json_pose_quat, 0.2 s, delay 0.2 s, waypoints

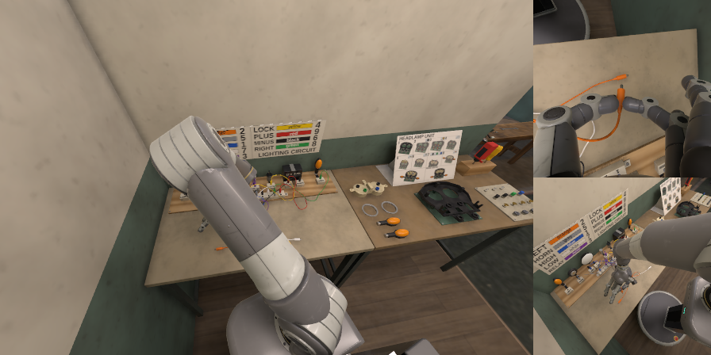R 485 103 139, -13 41 -90, 47 83 31, 4, tips 0 -17 159, 30 94 176, 0 11 160, -30 94 176. Base. Camera 14 124 889, 64 -29 -71, -41 -91 0
{"arm": {"position": [0.485, 0.103, 0.139], "rotation": [0.114, -0.226, -0.949, -0.189], "gripper": 0.004, "thumb": [0.000, -0.017, 0.159], "index": [0.030, 0.094, 0.176], "middle": [0.000, 0.011, 0.160], "ring": [-0.030, 0.094, 0.176]}, "base": [0.000, 0.000, 0.000]}

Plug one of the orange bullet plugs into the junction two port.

{"arm": {"position": [0.558, 0.056, 0.142], "rotation": [-0.050, 0.020, -0.989, -0.134], "gripper": 0.000, "thumb": [0.000, 0.000, 0.148], "middle": [0.000, -0.014, 0.143]}}
